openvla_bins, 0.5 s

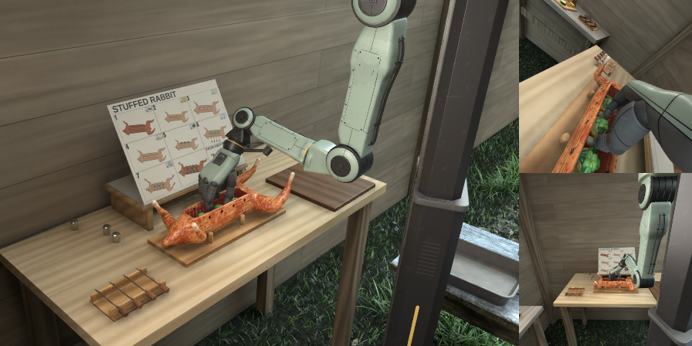R -120 96 1528, -7 89 45, -67 30 -68, 27, tips 19 24 148, 20 88 150, 8 52 89, -14 48 79. Base. Camera 839, 4 -90 -44

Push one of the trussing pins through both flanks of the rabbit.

130 96 112 128 128 128 61 128 128 128 128 128 128 128 128 128 128 128 128 128 128 128
